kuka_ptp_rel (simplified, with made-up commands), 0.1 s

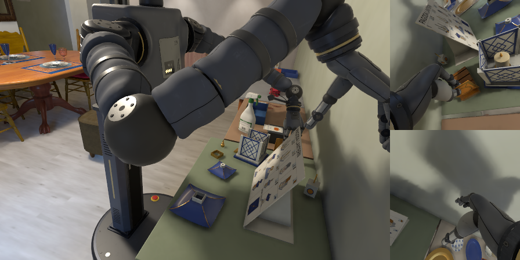R joints 75 43 -47 102 55 -98 42, 592 -228 435, 0 0 -100, 100 0 0, 96, tips 15 -12 123, 21 106 124, 4 106 125, -13 107 122, -28 104 102. L joints 59 60 -82 73 120 -53 -79, 528 347 101, 1 0 -100, -30 95 0, 0, tips 15 -36 125, 23 -50 125, 6 -51 126, -10 -41 66, -21 -39 59. Torso joints 666. Base. Camera 482 -662 607, -33 82 -47, 91 40 6

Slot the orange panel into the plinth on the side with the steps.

L: SET_thumb({thumb_x 0.4, thumb_y -2.9, thumb_z -1.0})
